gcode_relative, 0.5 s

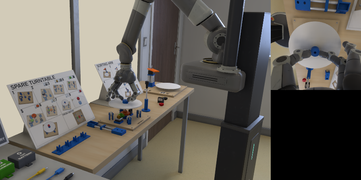R 483 166 921, 1 0 -100, 98 21 1, 23, tips 0 -26 159, 30 95 176, 0 20 161, -30 96 176. Base. Camera -430 1189 1356, 61 -75 -27, -77 -64 3

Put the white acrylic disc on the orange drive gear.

G91 G1 X0.4 Y0.1 Z-12.3 A0.3 B-0.4 C0.0 S8.1
